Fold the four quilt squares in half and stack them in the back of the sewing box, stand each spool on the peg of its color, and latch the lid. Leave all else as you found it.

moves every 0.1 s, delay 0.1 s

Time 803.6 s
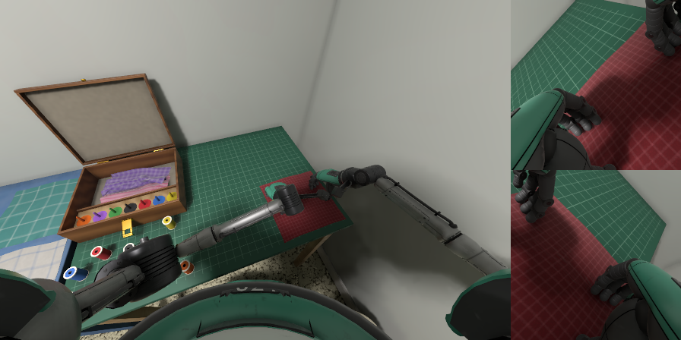C551 R564647338501600495446505584053t515513624i521580625m503582625r487581622l472583609e608583244 L525646326503600496511496401053t515487624i521419626m504418625r488420622l472418609e448598266 E500548

R503503493 L503502492m500503500
R503502492m501499500 L504503491m500504500
R503503491m501496500 L503502491m500505500
R503503491m501494500 L503502491i500500501
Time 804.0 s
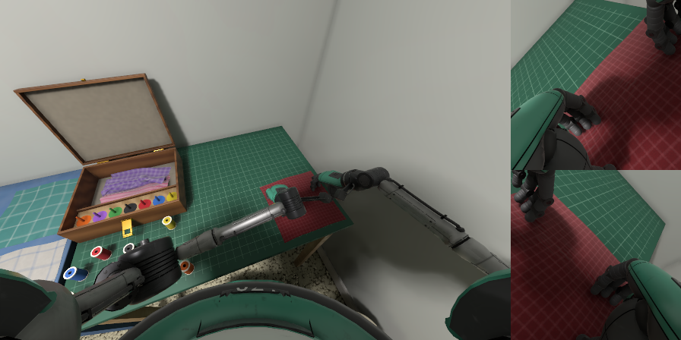C551 R565647336501600495446505584056t515513624i521580625m503587626r487581622l472583609e610581242 L526646323503600496511496401054t515487624i521420625m504416626r488420622l472418609e448599265 E500548

R503503492m501493500 L503502492m500506500
R503502492m501492500 L503502492
R503503491m500491499 L503502492m500506499
R503503492m500492499 L504502492
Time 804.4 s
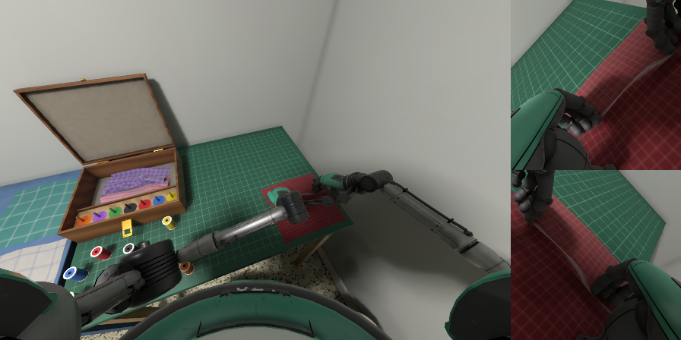C551 R566647333501600495445505584054t515513624i521580625m504584626r487581622l472583609e612580240 L527646320503600496511496401053t515487624i521420626m504419626r488420622l472418609e448600264 E500548

R503502492m500493499 L504502492
R503502492m500494500 L503501492
R503502493m500495500 L503502492m501499500
R502502495 Li500504499m500497500
